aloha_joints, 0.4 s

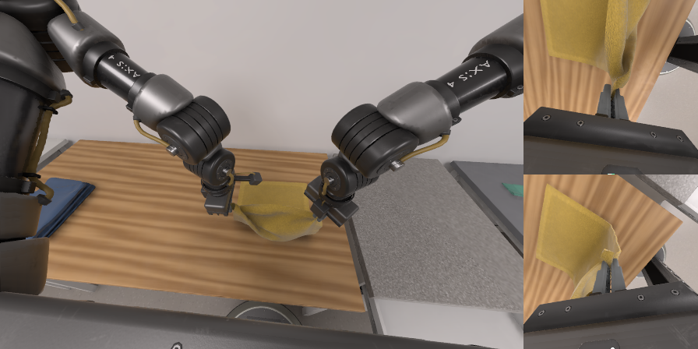R joints 123 12 -120 138 -55 1 76, 382 -131 390, 13 0 -99, -72 -68 -9, 4. L joints 121 13 -118 137 -58 1 -63, 387 126 390, 13 0 -99, -99 2 -13, 3. Torso joints 806. Base. Head 5 48. Camera 129 7 828, 67 6 -74, 9 -100 0
[2.118, 0.224, -2.056, 2.385, -1.014, 0.020, -1.092, 0.03, 2.155, 0.208, -2.101, 2.407, -0.965, 0.013, 1.329, 0.04, 0.806, 0.000, 0.000, 0.000, 0.088, 0.838]

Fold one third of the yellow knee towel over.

[2.061, 0.224, -2.082, 2.386, -0.970, 0.045, -1.101, 0.00, 2.085, 0.208, -2.111, 2.404, -0.939, 0.040, 1.321, 0.02, 0.805, 0.000, 0.000, 0.000, 0.091, 0.837]
